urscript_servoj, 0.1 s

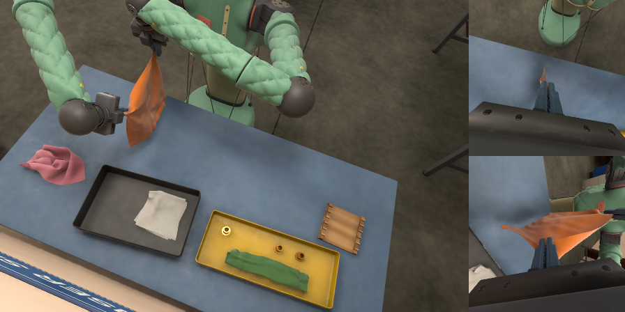R joints 119 24 -115 81 -30 109 140, 742 -73 299, -67 0 -74, -74 -6 67, 2. L joints 107 22 -75 117 121 -100 102, 498 -75 333, -14 0 -99, -1 100 0, 2. Torso joints 546. Base. Camera 1150 372 1089, -45 -8 -89, -35 93 9
servoj([2.0769, 0.4151, -2.0107, 1.4194, -0.5180, 1.9088, 2.4401]) # right
rq_move(250) # right
servoj([1.8622, 0.3852, -1.3071, 2.0431, 2.1194, -1.7404, 1.7738]) # left
rq_move(251) # left
set_torso([0.546])
set_base([0.000, 0.000, 0.0000])

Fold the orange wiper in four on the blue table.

servoj([2.0601, 0.4147, -2.0162, 1.4404, -0.5401, 1.8739, 2.4417]) # right
rq_move(255) # right
servoj([1.8457, 0.3965, -1.3155, 2.0598, 2.1021, -1.7327, 1.7706]) # left
rq_move(255) # left
set_base([0.000, 0.000, -0.0003])
